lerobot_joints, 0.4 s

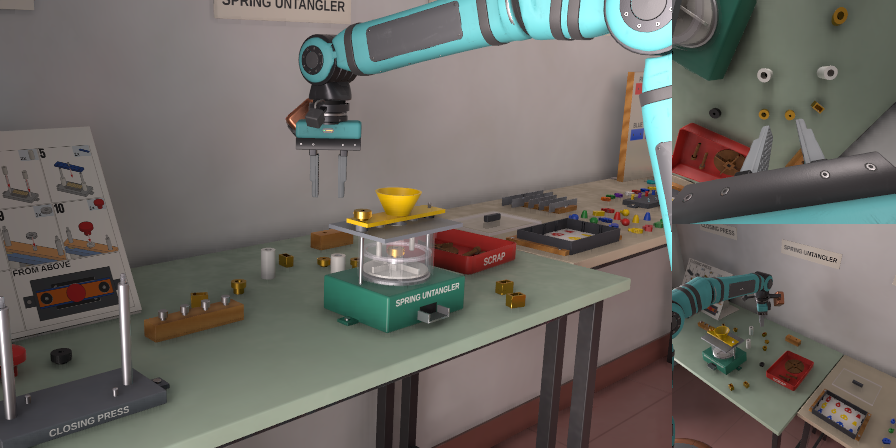R joints -5 11 92 0 77 52, 761 68 148, -1 0 -100, 72 69 0, 34. Camera -207 982 396, 70 -68 -23, -69 -72 2
{"j1.pos": -5.5, "j2.pos": 10.9, "j3.pos": 92.1, "j4.pos": 0.1, "j5.pos": 77.2, "j6.pos": 51.5, "grip.pos": 31}

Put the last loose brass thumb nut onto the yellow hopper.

{"j1.pos": -3.8, "j2.pos": 15.1, "j3.pos": 95.8, "j4.pos": 0.1, "j5.pos": 68.7, "j6.pos": 21.6, "grip.pos": 31}
